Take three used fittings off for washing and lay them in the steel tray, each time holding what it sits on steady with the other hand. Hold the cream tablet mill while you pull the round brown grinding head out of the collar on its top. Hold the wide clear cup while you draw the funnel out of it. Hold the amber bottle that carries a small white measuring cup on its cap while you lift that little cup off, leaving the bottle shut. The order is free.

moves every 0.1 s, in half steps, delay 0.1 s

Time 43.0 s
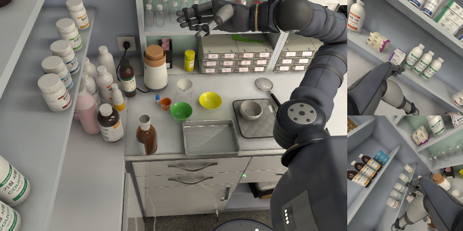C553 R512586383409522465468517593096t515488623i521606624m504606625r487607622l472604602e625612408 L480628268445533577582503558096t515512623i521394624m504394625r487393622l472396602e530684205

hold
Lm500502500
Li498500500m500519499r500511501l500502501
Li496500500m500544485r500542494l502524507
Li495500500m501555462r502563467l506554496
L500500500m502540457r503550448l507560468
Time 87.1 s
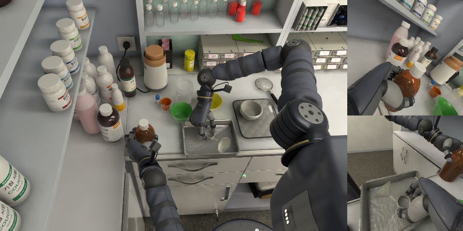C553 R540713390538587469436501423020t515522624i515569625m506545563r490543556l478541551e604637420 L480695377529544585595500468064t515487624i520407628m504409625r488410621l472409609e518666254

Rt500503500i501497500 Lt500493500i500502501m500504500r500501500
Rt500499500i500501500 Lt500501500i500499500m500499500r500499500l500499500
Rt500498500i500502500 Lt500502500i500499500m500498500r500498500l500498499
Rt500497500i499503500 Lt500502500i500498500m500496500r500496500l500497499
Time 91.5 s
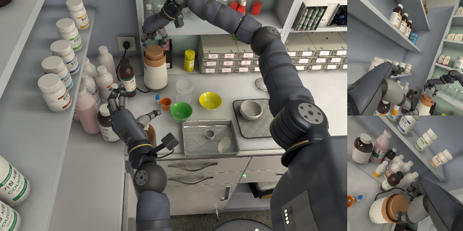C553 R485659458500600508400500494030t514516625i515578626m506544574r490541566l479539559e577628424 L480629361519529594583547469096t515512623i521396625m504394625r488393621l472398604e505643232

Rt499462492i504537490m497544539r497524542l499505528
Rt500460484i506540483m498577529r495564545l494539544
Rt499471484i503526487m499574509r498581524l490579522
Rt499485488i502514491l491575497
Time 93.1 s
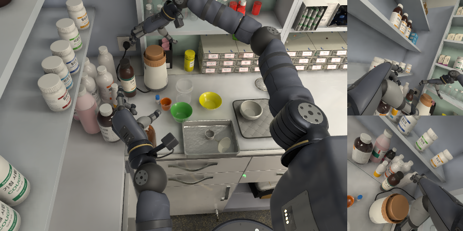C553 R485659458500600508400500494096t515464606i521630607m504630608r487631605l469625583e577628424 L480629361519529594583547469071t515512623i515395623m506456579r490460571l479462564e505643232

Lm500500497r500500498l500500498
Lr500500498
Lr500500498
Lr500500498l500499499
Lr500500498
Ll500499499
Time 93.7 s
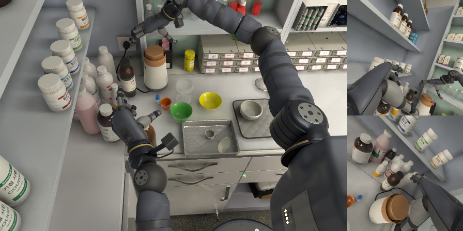C553 R485659458500600508400500494096t515464606i521630607m504630608r487631605l469625583e577628424 L480629361519529594583547469072t515512623i515394623m506457574r490460567l479461560e505643232

hold
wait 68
R500516504t500503503i500496504m500497503r500496503l501497504
R502534510t500510508i500487510m500489509r500488510l503490511
R502542510500502500500t500512509i501486510m500488509r500488510l502489511
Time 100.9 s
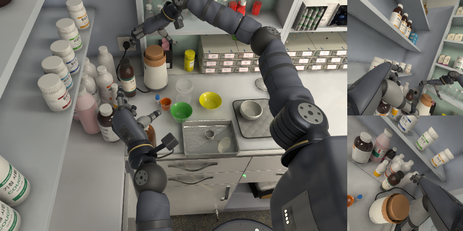C553 R485662459500600509400500494096t515465608i521628609m504628610r487629606l470623586e577628424 L480629361519529594583547469072t515512623i515394623m506457574r490460566l478461560e505643232

R501542507t500510507i501486509m500488509r500488509l501489510
R501540503t500506505i500495504m500490507r500494504l500495504
R500538500t500504502i500497502m500496503r500494504l500496503
R500538500t500504502i500497502m500497502
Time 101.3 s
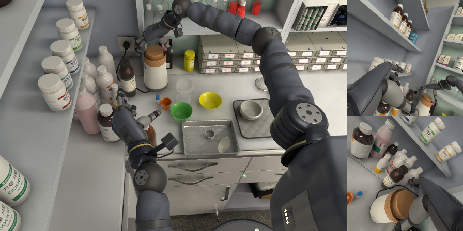C553 R485672460500600508400500495096t515478618i521614620m504613622r488615617l472611597e578628424 L480629361519529594583547469072t515512623i515394623m506457574r490460566l478461560e505643232

R500534500t500504502
R502522501t500499499i500497501m500497501
Rt500495497i500499500m500499500
Rt500500501i500501500
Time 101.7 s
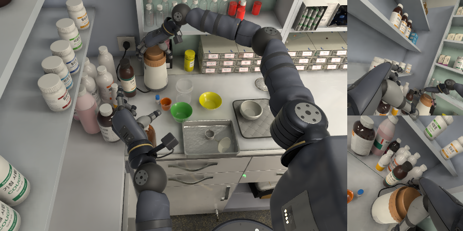C553 R485677461500600508400500494096t515480619i521610621m504611623r488612619l472609598e579628424 L480629361519529594583547469072t515512623i515394623m506457574r490460566l478461560e505643232

R501498498t500503501i500499500m500499500
Rt500508503i500496502m500498501
Rt500503501i500501500m500501500
Ri500502500m500501500
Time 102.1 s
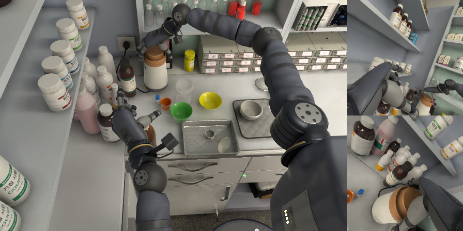C553 R485677461500600509400500495096t515484620i521610622m504611623r488612619l472609598e579628424 L480629361519529594583547469072t515512623i515394623m506457574r490460566l478461560e505643232

Ri500502499
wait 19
Rt500504503i500496503m500495503r500494502l500495504
hold
Rt500505502i500494503m500495502r500495502
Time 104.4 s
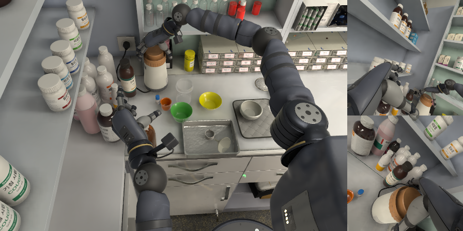C553 R485677461500600508400500495096t515484621i521610622m504610623r488611620l471609599e579628424 L480629361519529594583547469072t515512623i515394623m506457574r490460566l478461560e505643232

Rt500507502i500495502m500494500r500497501l501496503
Rt500505502i500496502m500495500r500494500
Rt500502501i500496501m500495500r500495500
Ri500501500m500495500r500495500
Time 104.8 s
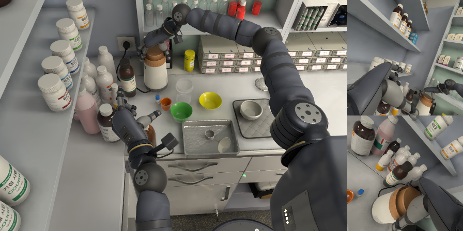C553 R485677460500600508400500494096t515492624i521604625m504602625r488602621l472602604e579628424 L480629361519529594583547469072t515512623i515394623m506457574r490460566l478461560e505643232

Rt500501500m500495500r500495500
Rt501500500m500495500r500495500
Rt501504501i500498500m500499500l500498501
Rt501520504i499490503m500494501r500499500l500495503
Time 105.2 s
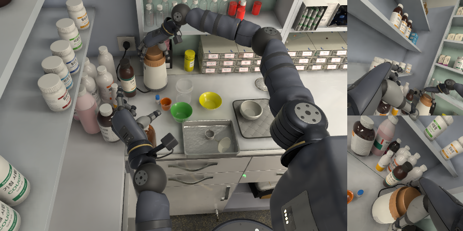C553 R484677460500600508400500494095t515492624i521604625m504599625r488597621l472602604e578628424 L480629361519529594583547469072t515512623i515394623m506457574r490460566l478461560e505643232

Rt501536503i499482504m500490500
Rt501543501i499478504m500487500r500495501
Rm500486500r500492501
Rt502537500i499478504m500485500
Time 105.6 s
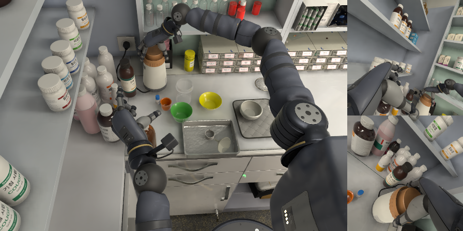C553 R484676460500600509400500494086t515499626i522601626m504599625r487596622l472597606e578628424 L480629361519529594583547469072t515512623i515394623m506457574r490460566l478461560e505643232

Rm500484499
hold
hold
R504500500
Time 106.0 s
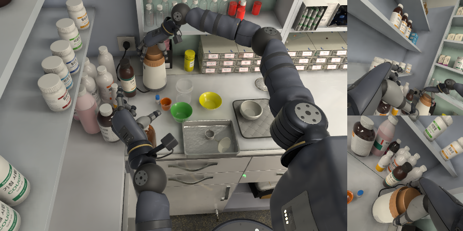C553 R484676460499600509400500494085t515499626i522601626m504598625r487595622l472597606e578628424 L480629361519529594583547469072t515512623i515394623m506457574r490460566l478461560e505644232

R504492500
R504482500
R504472497
R502464492t499537500m501486500
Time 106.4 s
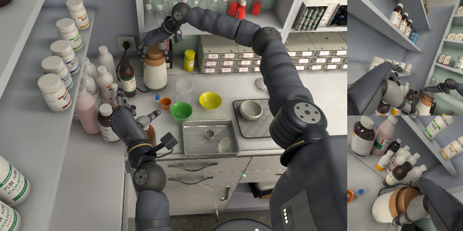C553 R485676461501600508400501494085t517499626i521600626m504597625r487594622l472597606e579628424 L480630362519529594583546468072t515512623i515394623m506457574r490460566l478461560e505644232

R499468488
R500472491
Rt497537499r501496500
hold
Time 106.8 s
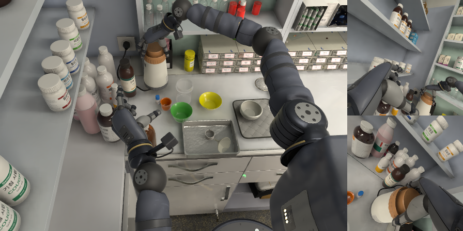C553 R485671460500600508400500495085t517499626i522600626m504597626r487594622l472597606e579628424 L480629362519529594583546469072t515512623i515394623m506457574r490460566l478461560e505643232

hold
hold
hold
hold
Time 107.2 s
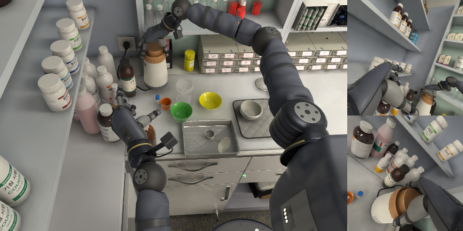C553 R485672460500600508400500495084t515498625i522599626m504597626r487594622l472597606e579628424 L480630362519529594583546469072t515512623i515394623m506457574r490460566l478461560e505643232

R503490495
Ri498482502r502496500
R502490496
hold
Rt500539500m500488499r501498500
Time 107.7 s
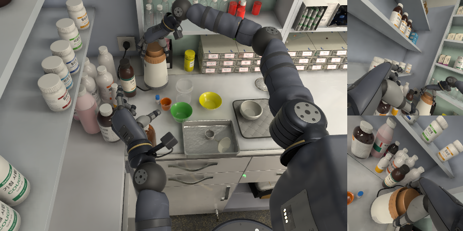C553 R485672460500600508400500495085t514497625i522599626m504596626r488594622l472597606e579628424 L480630362519529594583546468072t515512623i515394623m506457574r490460566l478461560e505643232

hold
L503498495
hold
hold
hold
hold
hold
hold
hold
hold
hold
hold
hold
Rt501539500i498482503
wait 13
Rt501539500i498484502r500497500
hold
hold
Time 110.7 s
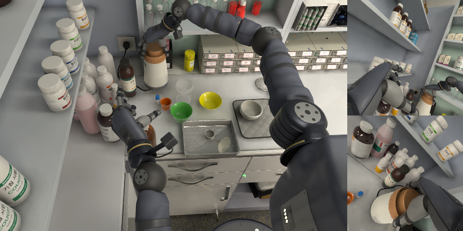C553 R485672460500600508400500495085t515497625i521599626m504596626r487594622l472597606e579628424 L480630362519529594583546468072t515512623i515394623m506457574r490460566l478461560e505644232

Rt501539500r501499500
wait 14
Rt499539500m501489499r501498500
hold
hold
hold
hold
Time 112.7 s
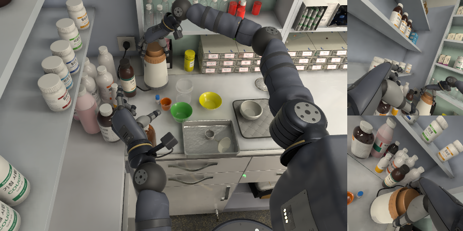C553 R485672460500600508400500495085t515497625i521599626m504596626r488594622l472597606e579628424 L480630362519529594583546468072t515512623i515394623m506457574r490460566l478461560e505644232

hold
hold
hold
hold
hold
hold
hold
hold
hold
hold
hold
hold
hold
hold
hold
hold
hold
hold
hold
hold
hold
hold
hold
hold
hold
hold
hold
hold
hold
Rt500538500i499484503r500497501
hold
Rr500496501
Rm501488499r501494500
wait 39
Ri498486502m500488499r501495501
hold
hold
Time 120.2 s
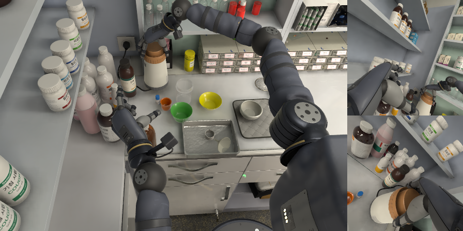C553 R485672460500600508400500495085t515498625i521599626m504596626r487594622l472597606e579628424 L480630362519529594583546468072t515512623i515394623m506457574r490460566l478461560e505644232

hold
hold
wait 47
R500476482504508502500
R498462470506516501500
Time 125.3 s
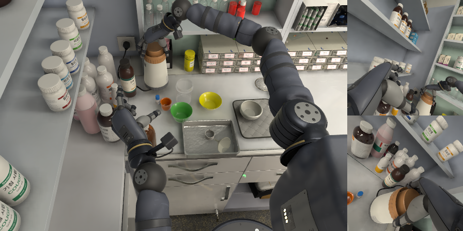C553 R485672460500600508400500495085t515497625i521600626m504596626r487594623l472596606e579628424 L480630362519529594583546468072t515512623i515394623m506457574r490460566l478461560e505644232

R496454466508524502500
R495454468506530501500
R494462474504534502500e502506501 Le500498500
R493470483504536502500
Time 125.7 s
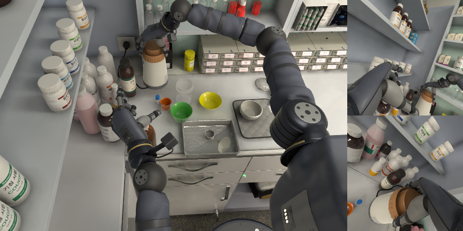C553 R484665454502599513401500515085t515497625i521599626m504596626r487594623l472597606e582628424 L480630362519529594583546468072t515512623i515394623m506457574r490460566l478461560e505644232

R492474489502536501500
R495476488500536500500
R496476486502536501500t499537500i499485503m500488500r501496500
R494478486502536501500
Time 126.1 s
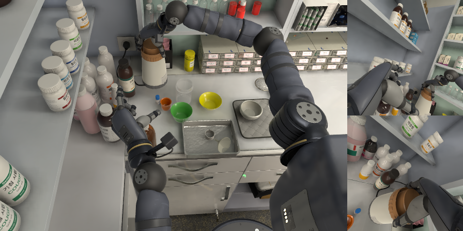C553 R482661452505599512409500541085t515497625i521599626m504596626r487594623l472596606e580628424 L480630362519529594583546468072t515512623i515394623m506457574r490460566l478461560e505643231

R492480485502536501500
R492482485502538501500
R492484485502536501500
R492488485502536501500
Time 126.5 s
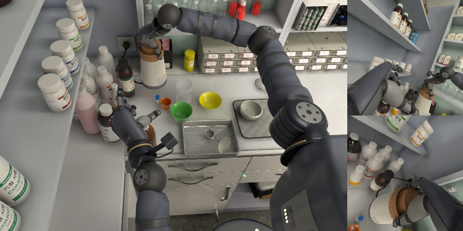C553 R481659449509599511424500564084t514498625i522598627m504596626r487594623l472596606e575627424 L480630362519529594583546468072t515512623i515394623m506457574r490460566l478461560e505643231

R493490483502536501500
R493488483502536501500
R493488483502536501500
R492488482502536501500
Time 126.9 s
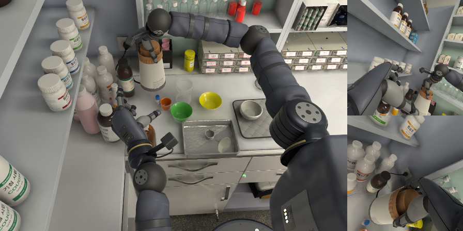C553 R479659446511599508443500582084t514498625i522598627m504596626r487594623l472596606e569626423 L480630362519529594583546468072t515512623i515394623m506457574r490460566l478461560e505643232

R492490482500536500500
R492490480501536498500
R493490478503536499500
R493490476502536501500
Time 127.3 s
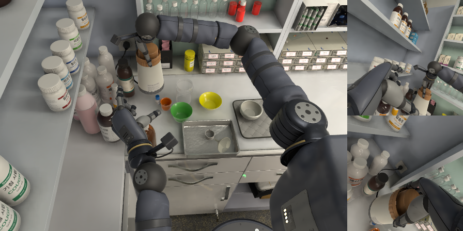C553 R477659442513599504471500596084t514498625i522598627m504596626r487594623l472596606e558626421 L480630362519529594583546468072t515512623i515394623m506457574r490460566l478461560e505643232

R493490476502538501500
R493488476501536498500e452486484
R491488475501536498500t501537500i498487502
R491488475500536500500
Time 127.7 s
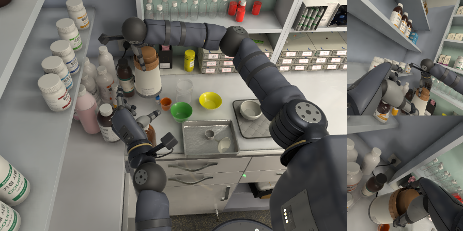C553 R475659438513599501499499600085t514498625i522598627m504596626r487594623l472596606e549624418 L480630362519529594583546468072t515512623i515394623m506457574r490460566l478461560e505643232

R492492473500536500500
R492492473500536500500e458478480
R493492471501536498500e462458478
R494490469501536498500e464448474
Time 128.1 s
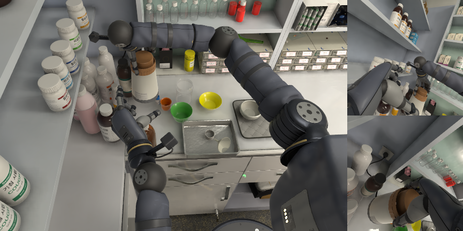C553 R473659433513599497523500597085t515498625i521599626m504596626r487594623l472596606e542622415 L480630362519529594583546468072t515512623i515394623m506457574r490460566l478461560e505643232

R492492468501536498500e466452470
R491492466500536500500e462456469
R491494466500534500500e462464469
R492496468500532500500e464474470
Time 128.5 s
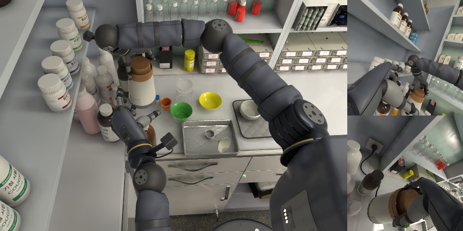C553 R471660426512599493548500588085t515498625i521599626m504596626r488594623l472596606e535612409 L480630362519529594583546469072t515512623i515394623m506457574r490460566l478461560e505643232

R494494474501526498500e472478472
R497492480501518498500e482484479
R499490488e490490488
R503490495500502500500e497496496
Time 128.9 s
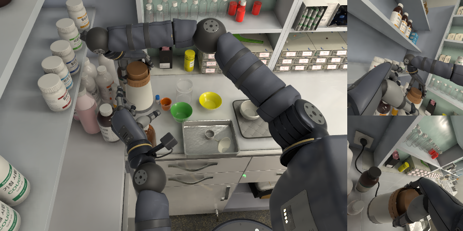C553 R469661421511599492562499578085t515498625i521599626m504596626r488594623l472596606e529608403 L480630362519529594583546468072t515512623i515394623m506457574r490460566l478461560e505643232

Re498498499
hold
hold
hold
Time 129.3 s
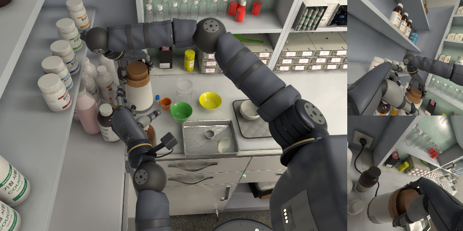C553 R469661421511599492562499578085t515498625i521599626m504596626r488594623l472596606e528608403 L480630362519529594583546468072t515512623i515394623m506457574r490460566l478461560e505643232

hold
R504490497500502500500
hold
hold
hold
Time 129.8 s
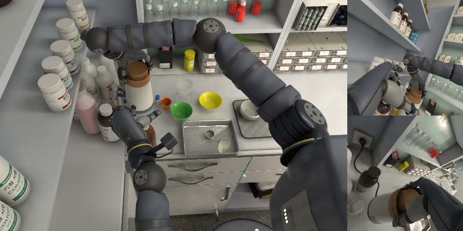C553 R469661421511599492563500578085t515498625i521599626m504596626r488594623l472596606e528608403 L480630362519529594583546468072t515512623i515394623m506457574r490460566l478461560e505643231

hold
hold
hold
hold
hold
hold
Rt499537500
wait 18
Rt498537500r502496500
hold
hold
hold
hold
hold
hold
hold
hold
hold
hold
hold
hold
hold
hold
hold
hold
hold
Rt500537500r500495500
hold
hold
hold
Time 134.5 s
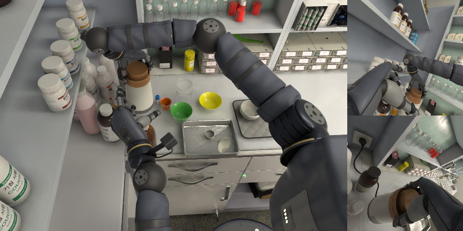C553 R469661421511599492563500578085t515498625i521599626m504596626r487594623l472596606e528608403 L480630362519529594583546468072t515512623i515394623m506457574r490460566l478461560e505643231

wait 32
R502494496
R505516496499500497500
R506538494500500496500
R506550497500500496500
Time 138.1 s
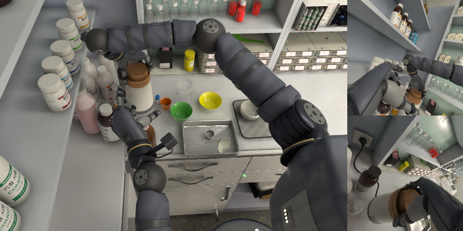C553 R470665421512599492563499578085t515498625i521598627m504596626r487594623l472596606e528610403 L480630361519529594583546469072t515512623i515394623m506457574r490460566l478461560e505643231

R505548496e496516500
R505534496e494510499
R505516496e494506499
R504502497e498502499
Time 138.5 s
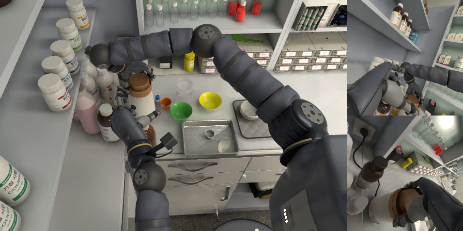C553 R470675421513599492562498578085t515498625i521598627m504596626r487594623l472596606e527613403 L480630362519529594583546468072t515512623i515394623m506457574r490460566l478461560e505643231

hold
hold
hold
hold
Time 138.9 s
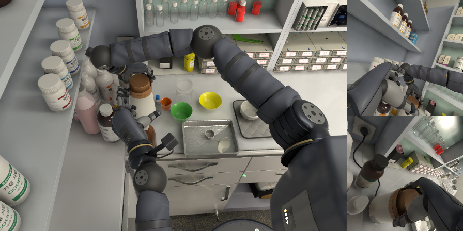C553 R470676421513599492563498578085t515498625i521598626m504596626r487594623l472596606e527613403 L480629361519529594583547469072t515512623i515394623m506457574r490460566l478461560e505643232

hold
hold
R503504495t499534501i499489502m500489500r502495500
Rt499515502i499495501m500495500r501498500
Rt500499500i499500500m500501500r500501500
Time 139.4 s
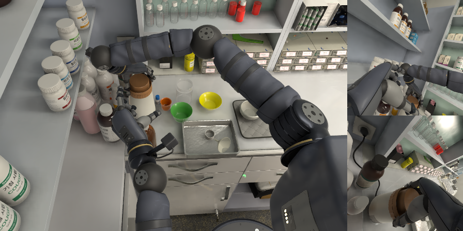C553 R470676421513599492563498578085t515498625i521599626m504596626r488594622l472596606e527613403 L480629361519529594583547469072t515512623i515394623m506457574r490460566l478461560e505643232

Rt500499500i500501500m500502500r500502500l500502499
Rt500498500i500502499m500503500r500503500l500503499
Rt499498499i500503498m500503500r500504500l500504498
Rt499491496i499511495m500512497r500515497l500509495
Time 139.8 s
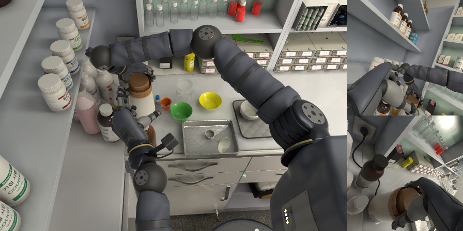C553 R470676421513599492563498578095t516491624i522602625m504600626r488597623l472599605e527613403 L480629361519529594583547469072t515512623i515394623m506457574r490460566l478461560e505643231

Rt499487494i499515492m500513496r500516496l500509494
Rt499486493i499517490m500510496r500512496
Rt500494497i499514490l500504497
Rt502499500i500505495
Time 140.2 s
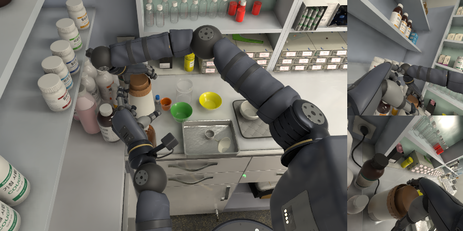C553 R470676421513599492562498578096t515478618i521617618m504612622r488613619l473605602e527613403 L480629361519529594583547469072t515512623i515394623m506457574r490460566l478461560e505643231

Rt501502501i500495502
Ri500491505
Rt499501500i500493505
hold
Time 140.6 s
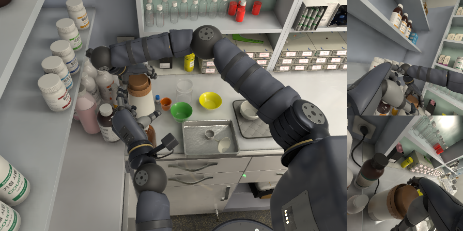C553 R470676420513599492563498578096t516480619i521614619m504613622r487614618l473606601e527613403 L480629361519529594583547469072t515512623i515394623m506457574r490460566l478461560e505643231

Ri500499501
hold
hold
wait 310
R501474503t500498498i500502498m500502498r500502498l500504497
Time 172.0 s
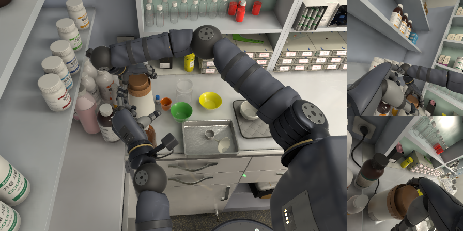C553 R470676420513599492563498578096t515481619i521613620m504613622r487614618l473606601e527613403 L480629361519529594583547469072t515512623i515394623m506457574r490460566l478461560e505643231

R504448505
R507442504501494507500i500502499
R508452502502486517500m500501500
R508468502503482524500l499504497
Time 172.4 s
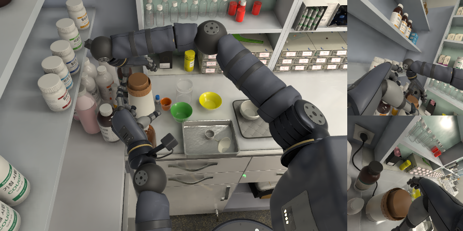C553 R471666421508599493559501581096t515479618i521615619m504615620r487616616l474607600e532610407 L480629361519529594583547469072t515512623i515394623m506457574r490460566l478461560e505643231

R506486501504478527500
R506496501506478528500
R506498501505478530500
R509498500505476530500l499504497e564520532
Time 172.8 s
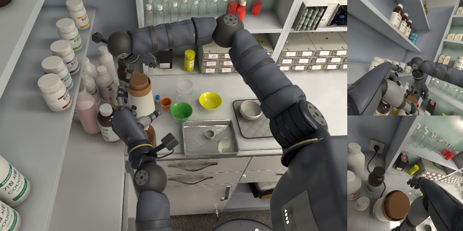C553 R472664422490599495546509589096t515479618i521615619m504615620r487616616l473608600e542611413 L480629361519529594583547468072t515512623i515394623m506457574r490460566l478461560e505643232

R509498500505476530500
R511498501505478530500
R511500501506478528500l499504497
R511502501506476528500
